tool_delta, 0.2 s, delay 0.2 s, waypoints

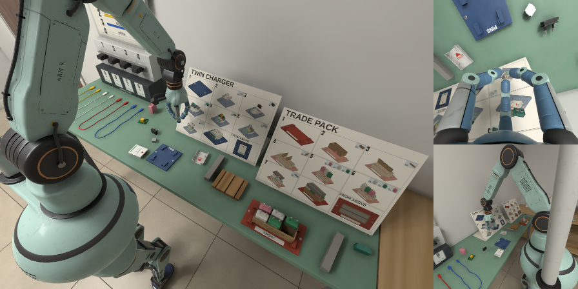R -150 570 680, -1 100 -2, -11 2 99, 16, tips 0 -16 147, 14 8 147, -14 8 147. Base. Camera 1537, 2 73 68, 100 -2 0

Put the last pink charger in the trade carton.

R592638493499499460501i501500500m501500500 B501500500
